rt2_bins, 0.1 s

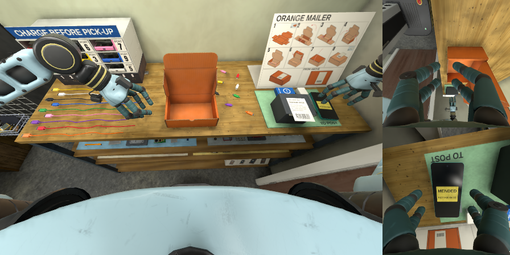R 478 -634 924, 0 0 -100, 12 99 0, 87, tips 19 -52 131, 19 51 132, -19 52 131, -19 -51 131. L 384 148 1001, 1 -50 -86, 100 2 0, 22, tips 19 19 131, 19 -19 131, -19 -19 131, -19 19 131. Base. Camera 118 -2 1351, 48 -1 -88, -2 -100 0

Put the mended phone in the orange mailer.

0 126 129 119 128 128 127 56 128 128 128 128 128 128 128 128 128 128 128 128 128 128 128 128 128 128 205 128 128 128 128 128 128 128 128 128 128 128 128 128 128 128
